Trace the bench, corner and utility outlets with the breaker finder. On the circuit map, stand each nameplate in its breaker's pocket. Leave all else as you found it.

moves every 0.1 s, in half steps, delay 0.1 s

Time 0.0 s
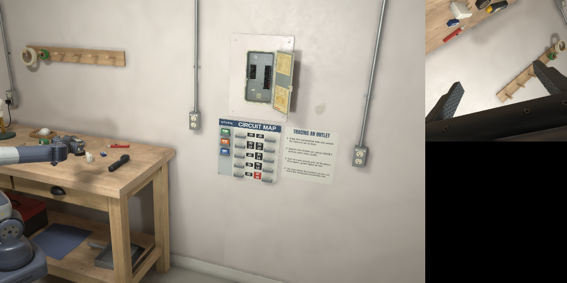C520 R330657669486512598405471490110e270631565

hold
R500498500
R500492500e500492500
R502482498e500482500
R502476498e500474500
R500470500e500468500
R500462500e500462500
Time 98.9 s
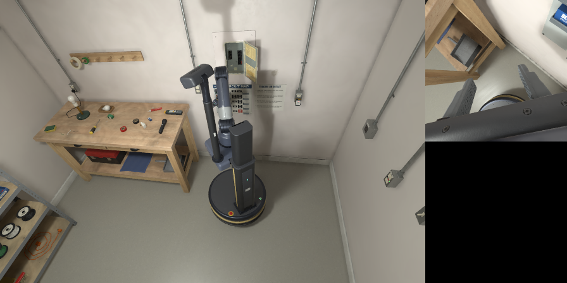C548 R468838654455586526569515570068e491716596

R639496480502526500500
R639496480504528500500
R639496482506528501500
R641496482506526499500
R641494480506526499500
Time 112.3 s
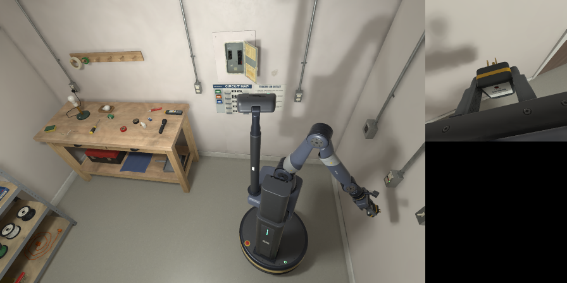C548 R681816379564569466464488408045e601707426

hold
hold
R513490514500490484500
R523482529502480468500
R522480537503472470500
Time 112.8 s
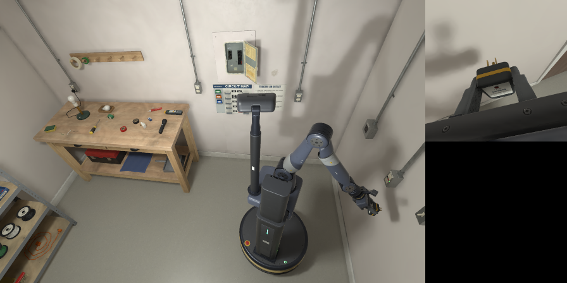C548 R683814382571563469468491406045e601707426

R516480538504468480500
R508482539507466491500
R500484536506468497500
R496486534504470502500
R492488531503472506500
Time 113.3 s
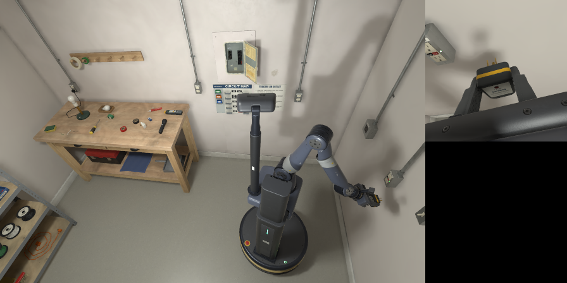C548 R685809392584555495495499400045e600707423

R494492519501484506500
hold
R500500502500498500500
hold
hold
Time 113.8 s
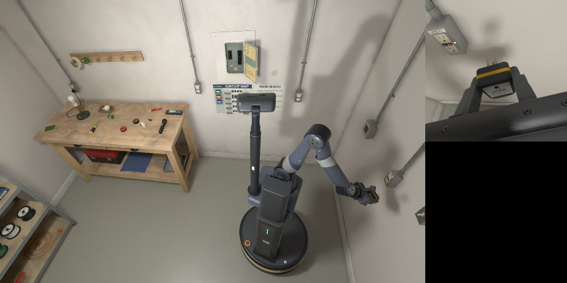C548 R684808395582557505506500400045e598706424

R515508524503504494500
R531516546505506489500
R536520554503508488500
R534520552503510490500
R532522554503510492500
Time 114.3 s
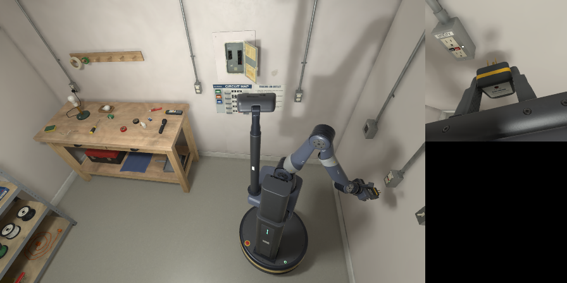C548 R690811404586551502501502400045e604708424

R532524554501512494500
R533522550498512498500
R531524550498514502500
R531526550498514504500
R531526550499514506500
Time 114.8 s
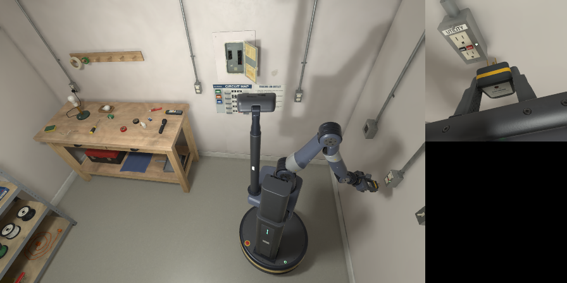C548 R699818418587549492490502401045e615711430

R534526552499512510500
R539526549501510512500
R545518531501506510500
R547508509502504504500
R532500500
